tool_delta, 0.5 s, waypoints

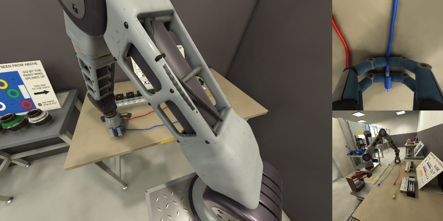R -263 537 357, 0 100 1, 18 1 -98, 0, tips 18 -8 128, 18 8 128, -18 12 127, -18 -12 128. Base. Head -17 46. Camera 532, 0 72 70, 100 0 0

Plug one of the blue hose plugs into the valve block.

R505489444510510483500t500520485i500469475m500472479r500530477 B500500500 E500500
